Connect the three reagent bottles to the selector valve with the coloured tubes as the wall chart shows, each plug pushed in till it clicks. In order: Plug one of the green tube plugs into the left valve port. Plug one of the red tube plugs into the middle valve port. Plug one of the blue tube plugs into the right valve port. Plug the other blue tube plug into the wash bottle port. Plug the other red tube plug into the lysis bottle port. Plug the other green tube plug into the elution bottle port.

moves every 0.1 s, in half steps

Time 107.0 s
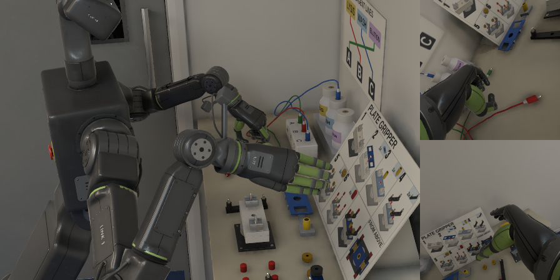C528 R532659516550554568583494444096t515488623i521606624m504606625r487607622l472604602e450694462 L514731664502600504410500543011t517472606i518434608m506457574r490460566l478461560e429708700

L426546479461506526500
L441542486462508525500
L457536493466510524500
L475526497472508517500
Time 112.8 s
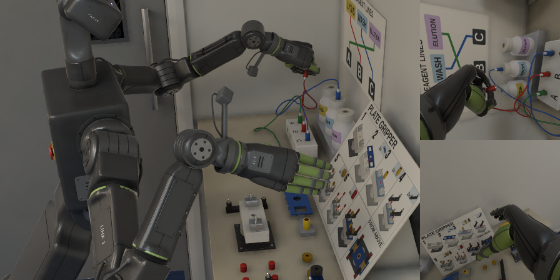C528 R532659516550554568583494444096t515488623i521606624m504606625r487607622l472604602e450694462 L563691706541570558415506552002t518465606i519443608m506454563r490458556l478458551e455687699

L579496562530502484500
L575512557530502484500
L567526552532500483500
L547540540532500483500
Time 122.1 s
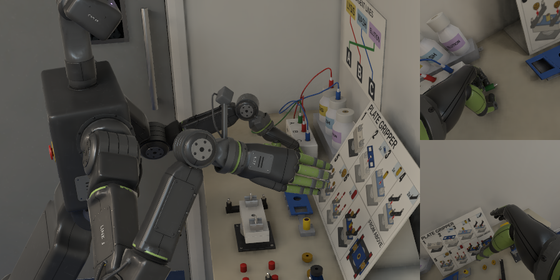C528 R532659516550554568583494444096t515488623i521606624m504606625r487607622l472604602e450694462 L540748658500597475401497490011t517472606i517434607m506457575r490460566l479461560e444724672

hold
L496504501
hold
Lt500496500i500504501
hold
Li500504501
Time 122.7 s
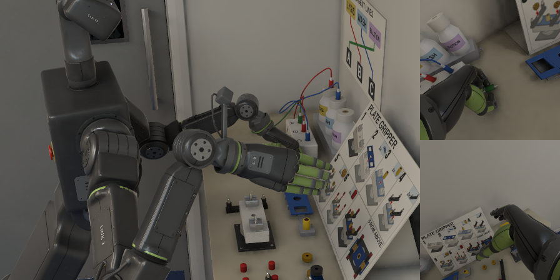C528 R532659516550554568583494444096t515488623i521606624m504606625r487607622l472604602e450694462 L540748658500597475401497490008t518469606i518437607m506457575r490460566l479461560e444724672

Lt500497500i501505500
hold
Lt500498500i501505500
Lt500501500i500501500
Lt500496497i500505497m500500498r500499498l500500498
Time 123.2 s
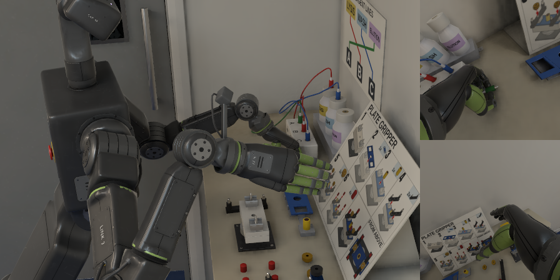C528 R531659516550554568583494444096t515488623i521606624m504606625r487607622l472604602e450694462 L540748658500597475401497490003t518467606i519441608m507457575r490460566l479461560e444724672

Lt501491495i501509495m500500497r500500497l501500497
Lt501489495i502510495m500500497
Li502510496m500500497r500500497l501499497
Lt501489495i502510496m500500497r500500497
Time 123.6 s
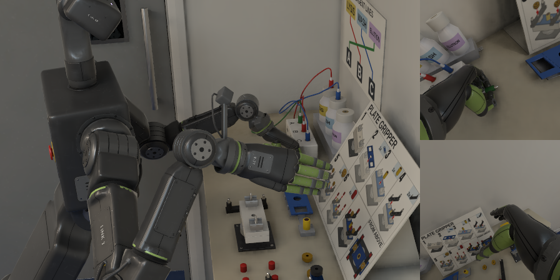C528 R532659516550554568583494444096t515488623i521606624m504606625r487607622l472604602e450694462 L540748658499597475401497490001t518466605i519443606m507457571r490460563l479461556e444724672

Lm500500497l500500498
Lm500500497r500499497l500500498
hold
Lm500500497r500499497l500499498
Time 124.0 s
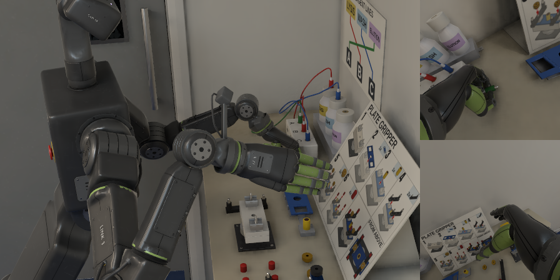C528 R531659516550554568583494444096t515488623i521606624m504606625r487607622l472604602e450694462 L540748658499597475401497490001t518465605i519442607m507457568r490459559l479460554e444724672

L496498500
L496494500m500500497r500499498l500499498
L498486501502502499500t502491496i501509496
L499474503507502497500t501495498i500506498m500499498r500499498
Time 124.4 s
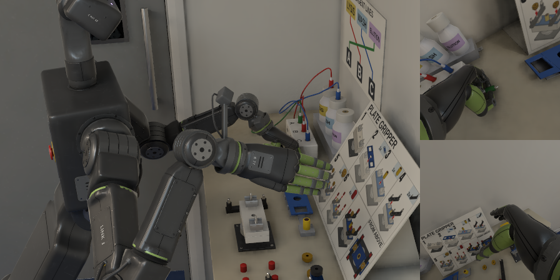C528 R532659516550554568583494444096t515488623i521606624m504606625r487607622l472604602e450694462 L540747657499597476401497490001t518465606i519442607m507457564r490458557l478459552e444724673

L500456500518508491500t501496498i500505498r500499499l500499499
L502438499531514486500m500499499
L509426501539516483500m500499499r500499499
L516420502541516484500
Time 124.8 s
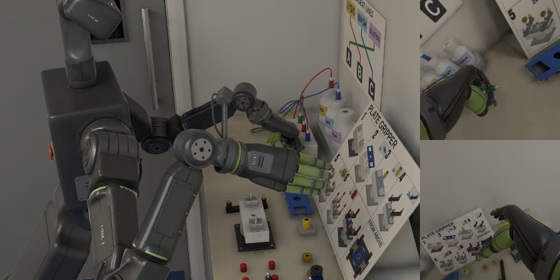C528 R532659516550554568583494444096t515488623i521606624m504606625r487607622l472604602e450694462 L541735658507600496400507499002t518466606i518442608m507455563r490458556l478458551e447721675

L524420506541516484500
L530422510541518484500
L537428512541518484500t500496498
L542432514541516484500
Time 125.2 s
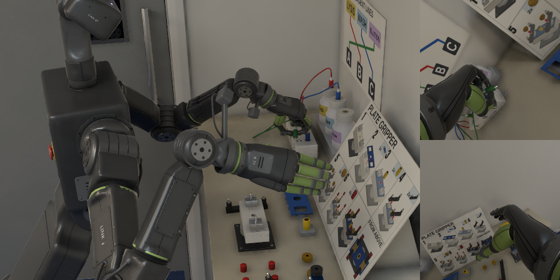C528 R532659516550554568583494444096t515488623i521606624m504606625r487607622l472604602e450694462 L549719661520595526403516516002t518466606i518442608m507455563r490457555l478458551e455713679

L546438514542516486500t500495498i501506497
L551442517542516486500t500494497i501507496
L555448520542516486500t501493496i502508495
L558454523544516485500t501491496i502509495
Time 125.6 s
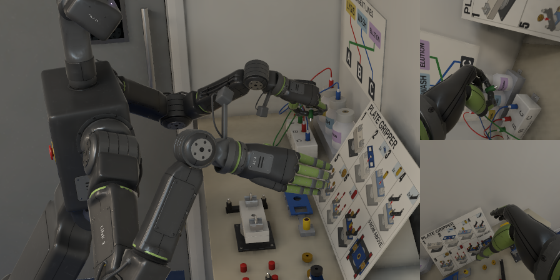C528 R532659516550554568583494444096t515488623i521606624m504606625r487607622l472604602e450694462 L559707665531582548406518531002t518466606i518442608m507455563r490457555l478458551e462704680

L562460523544516485500t501490495i502510494
L565466524542514486500t501489495i502511494
L566476526543514488500
L561488526544516487500t501488495i502512494
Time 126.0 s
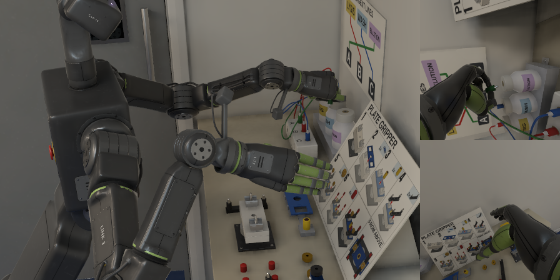C528 R532659516550554568583494444096t515488623i521606624m504606625r487607622l472604602e450694462 L576698672545556569413512548002t518466606i521443607m507455563r490457555l478458551e468697679

L550502519544516487500
L535516514543514488500
L519518510534512489500
L504516505523508493500
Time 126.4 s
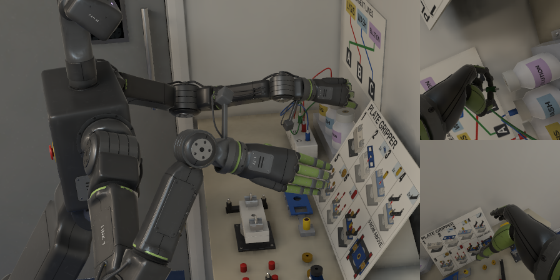C528 R532659516550554568583494444096t515488623i521606624m504606625r487607622l472604602e450694462 L585699675557530577419502559001t517466606i525444607m507455563r490457555l478458551e469696678

L499508503511504496500t503491496i495508495
Lt504495498i495505497
L496500501i496505497
L496498501500500500500t502494497i500505497
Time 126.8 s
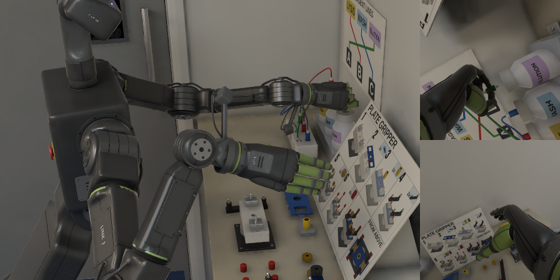C528 R532659516550554568583494444096t515488623i521606624m504606625r487607622l472604602e450694462 L586700675558524577420500560002t519466607i519443608m507455563r490457555l478458551e468698678

hold
hold
hold
L498506501507500502500
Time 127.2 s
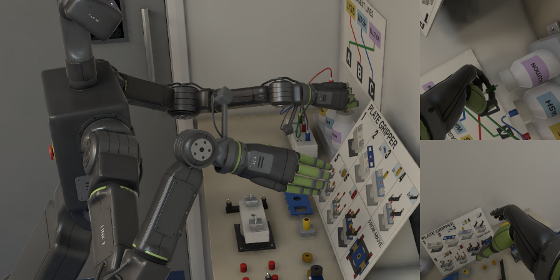C528 R532659516550554568583494444096t515488623i521606624m504606625r487607622l472604602e450694462 L586701675558524577420500560003t520467607i518443607m507455563r490457555l478458551e468698678

L500514500512500504500
L499516498510500505500
L498514501
L497512503
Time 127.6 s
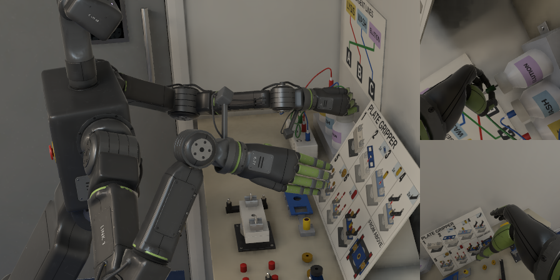C528 R532659516550554568583494444096t515488623i521606624m504606625r487607622l472604602e450694462 L586703675558521579420494560003t520467607i518443607m507455563r490457555l478458551e469698677

L497508503
L497506503t500493497
Lt500492496i501507496
Lt500491496i501508496
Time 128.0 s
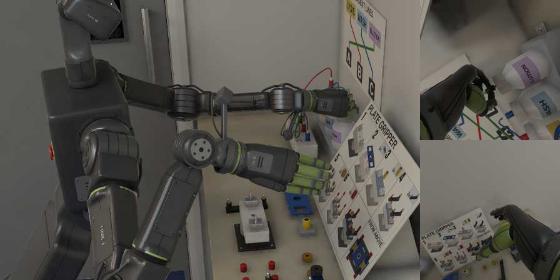C528 R531659516550554568583494444096t515488623i521606624m504606625r487607622l472604602e450694462 L586705675558520579420494560002t519466606i518443607m507455563r490457555l478458551e468699677

Lt501490495i502509495
L496504501t501486493i502512493r500500501
L494506502497500497500t502480489i504517489
L495508504494500496500t502480488i502519487
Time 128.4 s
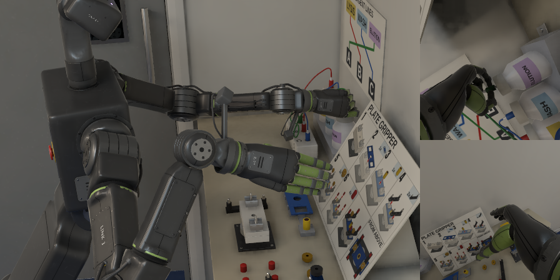C528 R532659516550554568583494444096t515488623i521606624m504606625r487607622l472604602e450693462 L586705675558521578420496560001t518464606i523442608m507455563r490457556l478458551e468699677

L492512507492498495500i500520486
L492512507491498493500t504482489i503519487
L494516507494500496500r499500499
L496520506
